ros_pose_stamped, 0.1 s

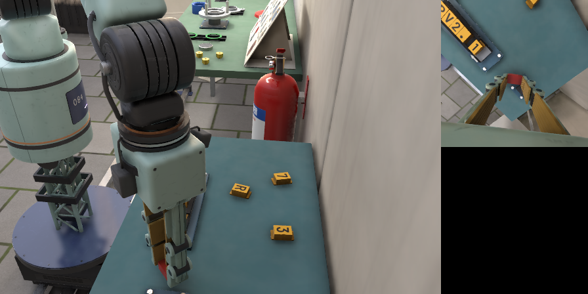R 623 -717 60, 0 -1 -100, 66 -75 1, 41. Base. Camera 756 -1130 562, -10 83 -55, 99 12 0
pose: {position: {x: 0.6234, y: -0.7170, z: 0.0599}, orientation: {x: 0.936, y: 0.353, z: 0.000, w: 0.003}}
gripper: {position: 0.0414}
base: {forward: 0.0000, left: 0.0000, turn_left: 0.000}

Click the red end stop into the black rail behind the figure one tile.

pose: {position: {x: 0.6193, y: -0.6955, z: 0.0765}, orientation: {x: 0.901, y: 0.434, z: 0.000, w: 0.003}}
gripper: {position: 0.0307}
base: {forward: 0.0001, left: 0.0000, turn_left: 0.000}
